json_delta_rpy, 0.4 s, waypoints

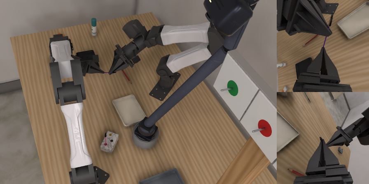R 239 -119 125, 43 72 -55, 63 20 75, 2. L 287 -119 98, -45 -59 -67, -27 80 -53, 2. Camera -208 590 999, 26 -59 -76, -86 -50 9

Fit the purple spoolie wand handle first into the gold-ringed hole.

{"right": {"rotation": {"roll": -0.2, "pitch": 0.6, "yaw": -0.1}, "grip": 0.00}, "left": {"position": {"x": 0.3, "y": -0.1, "z": 0.1}, "rotation": {"roll": 0.3, "pitch": -0.4, "yaw": -0.5}, "grip": 0.34}}
